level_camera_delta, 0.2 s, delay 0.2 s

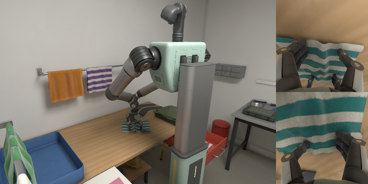R -41 752 1450, -2 100 -3, -100 -2 -4, 75, tips 0 -48 145, 23 45 147, 0 46 147, -23 50 147. L -20 751 1306, 4 100 2, -100 4 -3, 85, tips 0 53 145, 23 -50 147, 0 -50 147, -23 -50 147. Base. Camera 1550, 0 30 95, 100 -1 0

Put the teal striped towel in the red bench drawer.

R501503499500500501501t500499500i500499500m500500500r500498501 L499504500500500500496t500496501i500503500m500503500r500503500 B500500500
